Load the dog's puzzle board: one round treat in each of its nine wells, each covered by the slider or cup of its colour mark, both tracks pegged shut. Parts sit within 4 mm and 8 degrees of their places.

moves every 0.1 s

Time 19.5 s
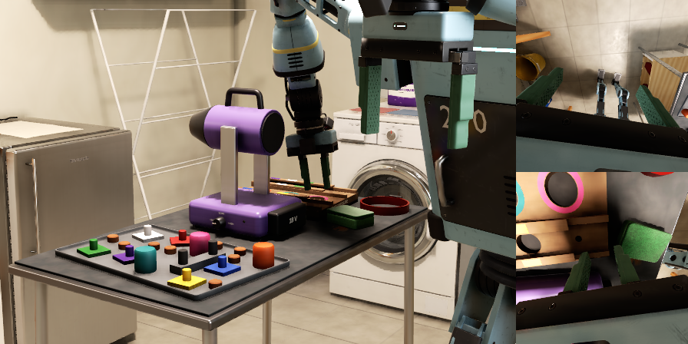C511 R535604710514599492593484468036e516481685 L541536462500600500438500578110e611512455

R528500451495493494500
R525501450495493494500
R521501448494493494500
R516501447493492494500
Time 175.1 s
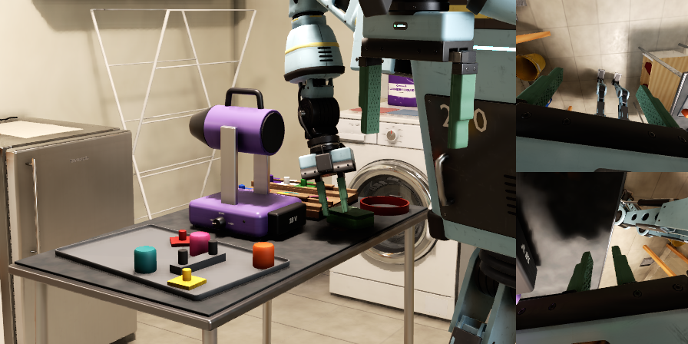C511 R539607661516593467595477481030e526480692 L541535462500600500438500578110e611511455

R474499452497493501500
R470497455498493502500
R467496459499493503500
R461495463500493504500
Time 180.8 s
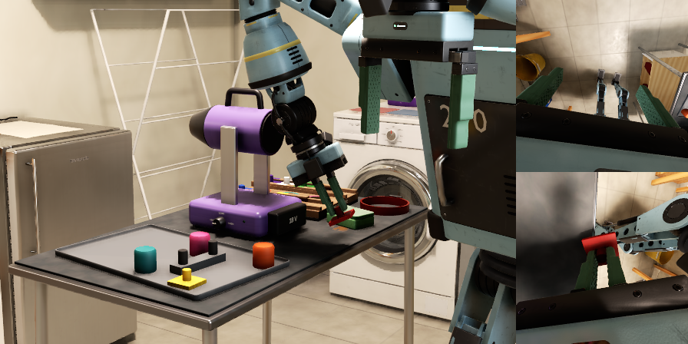C511 R543603657543590489586456475015e500480660 L541536462500600500438500578110e611511455

R521500551511506503500
R514497553511505507500
R507496555511505510500
R498496555510505512500
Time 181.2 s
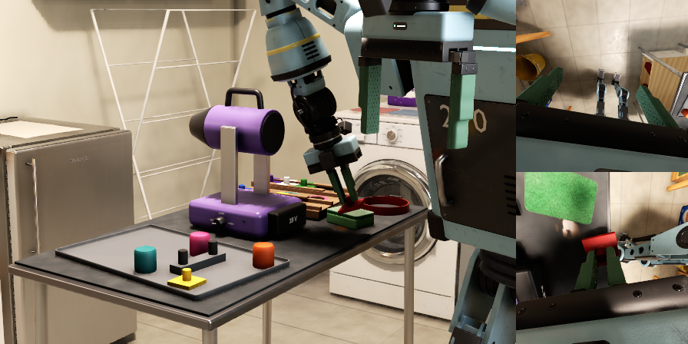C511 R549603679533594499587469462015e510477674 L541535462500600500438500578110e611511455

R490497554509505512500
R482498553508504513500
R476499551507504514500
R474501548506504512500
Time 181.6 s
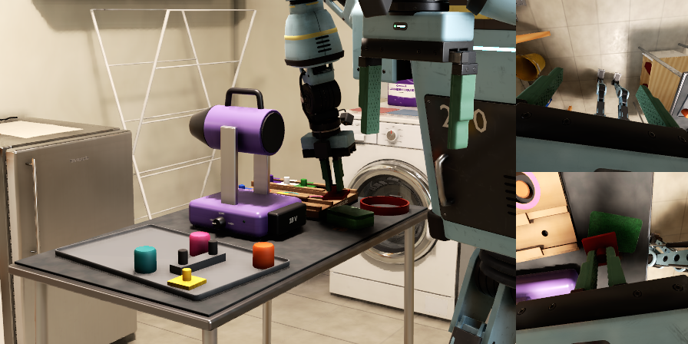C511 R541602702514599508588491453015e526472686 L541536462500600500438500578110e611511455

R476502544504503508500
R481503533503502505500
R487502521
R494501510
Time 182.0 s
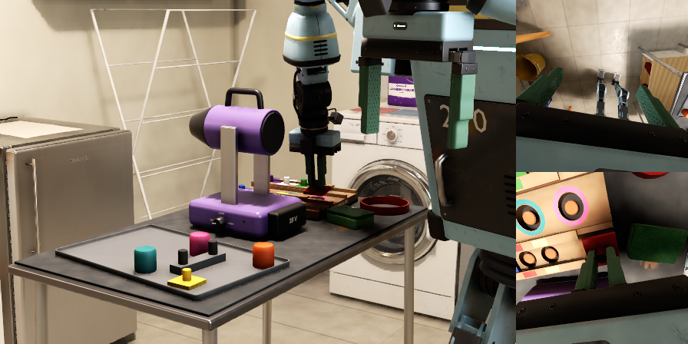C511 R533603717506599512587501450015e530474690 L541536462500600500438500578110e611511455

hold
R500500500
hold
R499501500
R500509499
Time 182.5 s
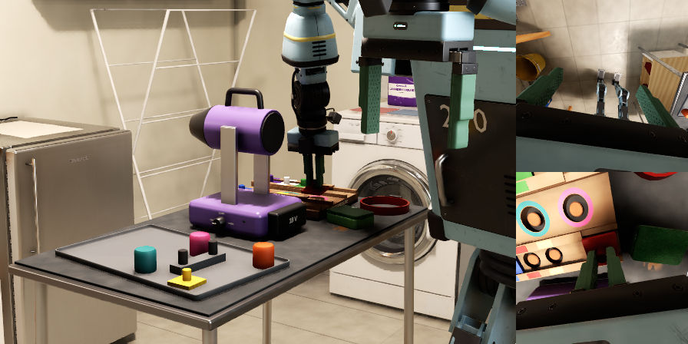C511 R532603718506599512587501450015e529474690 L541535462500600500438500578110e611511455

R500516499
R500516500500501501500
R500511500
R499506498500500500500
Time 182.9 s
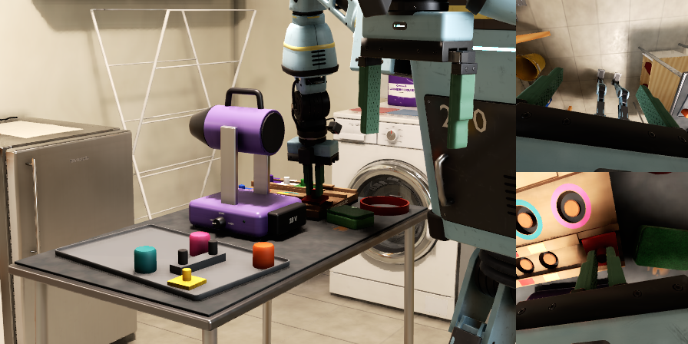C511 R532609717505599512586502449015e529479694 L541535462500600500438500578110e611511455

R499502498
R499501498497500502500
R499501499495500504500
R500502500493500504500
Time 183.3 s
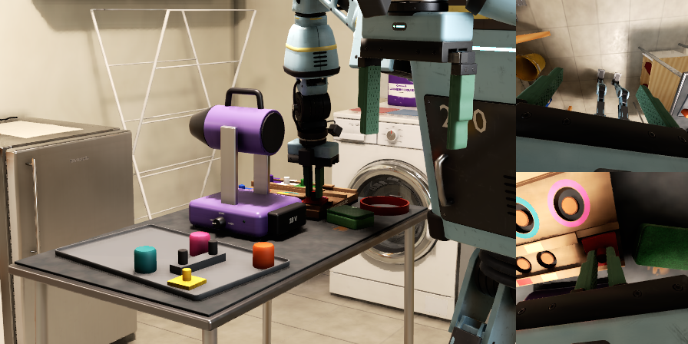C511 R532610717503600509586502449015e532480696 L541536462500600500438500578110e611511455

R500504500493500504500
R501504500495500503500
R501504500497500502500
hold
